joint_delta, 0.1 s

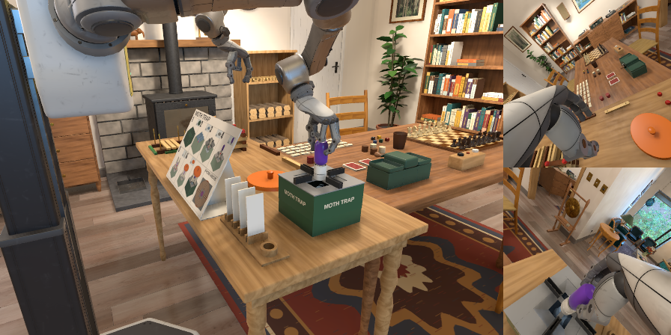R joints 91 35 -103 86 -104 91 -36, 611 -142 220, 0 1 -100, 29 -96 -1, 31, tips 14 25 134, 26 72 135, 7 73 135, -11 44 64. L joints 80 84 -73 122 -116 74 -103, 555 298 382, 0 0 -100, -97 -26 0, 47, tips 13 -19 134, 25 -82 135, 6 -82 135, -11 -44 71. Torso joints 845. Base. Camera 53 -857 487, 40 85 -34, 90 -43 -2

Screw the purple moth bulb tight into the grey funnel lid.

R466466532371612586650485t501512498i498495499m500495498r500501498 L500500500500500500500501t500500500i500499500m500500500r500500500 B500500500
